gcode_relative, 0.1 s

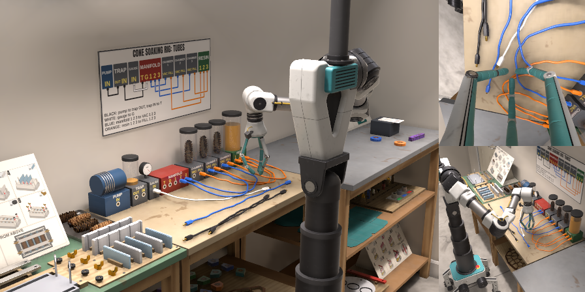R 483 -312 920, -2 -8 -100, 98 -20 0, 19, tips 0 -16 199, 13 8 199, -14 8 199. Base. Camera -891 1451 1634, 64 -72 -26, -75 -66 0

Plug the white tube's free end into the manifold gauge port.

G91 G1 X-8.2 Y5.8 Z-12.4 A0.0 B0.0 C0.0 S18.7
